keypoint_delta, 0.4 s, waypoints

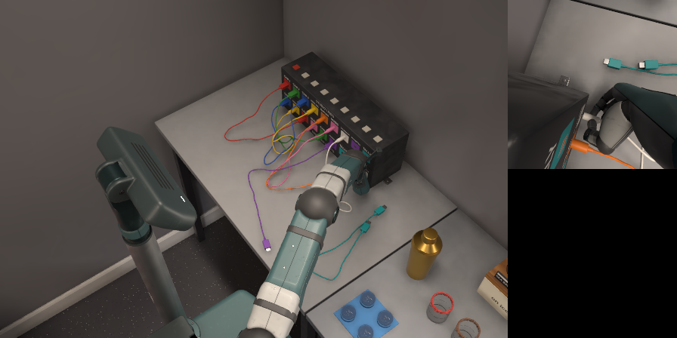R 258 1454 1106, 0 58 82, 25 79 -56, 0, tips 15 36 105, 19 56 107, 7 45 63. Base. Camera 1497, -5 78 62, 100 6 0

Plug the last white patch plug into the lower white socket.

R508498506500500500500500500t504513494i503487492m500500500 B500500500
